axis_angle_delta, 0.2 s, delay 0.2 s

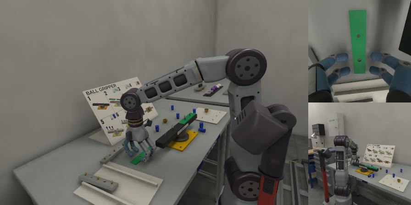R 672 189 8, 0 1 -100, -100 0 0, 47, tips 18 -32 131, 18 31 131, -18 30 131, -18 -30 131. Base. Camera 254 590 424, 59 -75 -30, -80 -60 -8

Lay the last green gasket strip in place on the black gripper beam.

position: 0.0 -0.1 -0.9; rotation: -0.95 -0.19 -0.26 0.3; gripper: 4.4; thumb: 0.0 0.3 -0.1; index: 0.0 -0.2 0.0; middle: 0.0 -0.2 0.0; ring: 0.0 0.2 0.0
base: 0.0 0.0 0.0
